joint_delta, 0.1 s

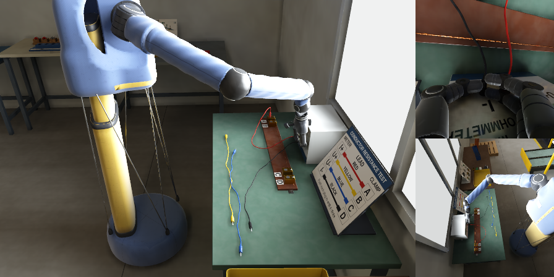R joints 66 49 -86 76 -57 -4 34, 875 -389 94, 19 23 -95, 18 95 27, 3, tips 0 -15 159, 15 9 160, -15 12 161. Torso joints 926. Base. Camera 100 -1806 1066, 16 84 -52, 98 -21 -3

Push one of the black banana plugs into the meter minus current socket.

R500503501505500498503497t500514492i500490494m500487492 B500500500
